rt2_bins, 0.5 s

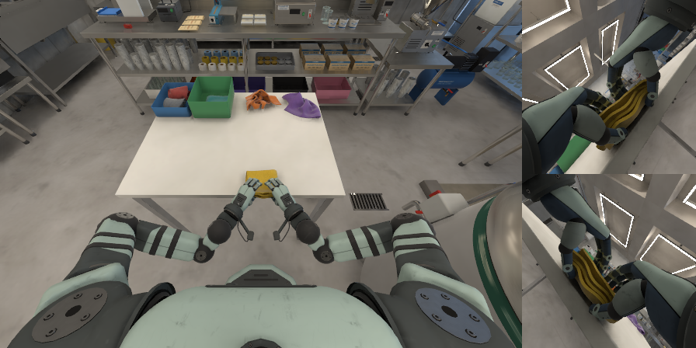R 437 -34 833, 65 37 -66, 58 32 75, 43, tips 12 10 105, 18 67 106, 3 64 105, -10 63 102. L 436 16 834, 65 -38 -66, -58 32 -75, 38, tips 13 -14 104, 17 -65 105, 4 -65 105, -10 -64 102. Base. Head 0 56. Camera 124 0 1407, 56 0 -83, 0 -100 0

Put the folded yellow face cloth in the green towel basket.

0 125 127 125 128 128 128 173 128 133 128 128 121 128 128 122 128 128 122 128 125 129 125 128 128 128 184 128 124 128 128 134 128 128 134 128 128 134 128 128 128 128 128 128
